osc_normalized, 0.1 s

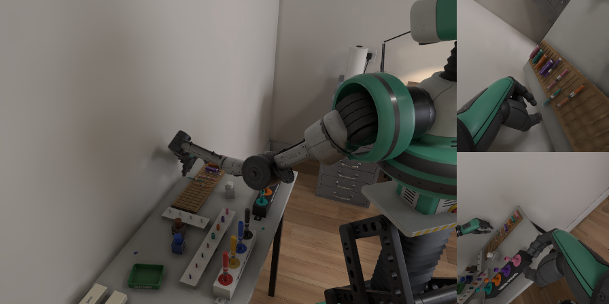R 472 106 104, -42 86 -30, 87 29 -40, 26, tips 15 27 124, 24 67 125, 6 68 125, -10 40 67, -21 39 60. L 536 544 55, 17 23 -96, -79 61 1, 7, tips 15 -31 125, 15 -62 126, 7 -44 74, -10 -40 66, -21 -39 60. Base. Camera -564 687 840, 81 -23 -54, -27 -96 0

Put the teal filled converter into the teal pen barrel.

[0.000, 0.000, 0.000, 0.000, 0.000, 0.000, 0.47, 0.000, 0.000, 0.000, 0.000, 0.000, 0.000, 0.000, 0.000, 0.000, 0.000, 0.000, 0.000, 0.000, 0.000, 0.000, 0.000, 0.000, 0.000, 0.000, 0.000, 0.000, 0.85, 0.000, 0.000, 0.000, 0.000, 0.000, 0.000, 0.000, 0.000, 0.000, 0.000, 0.000, 0.000, 0.000, 0.000, 0.000, 0.000, 0.000, 0.000]
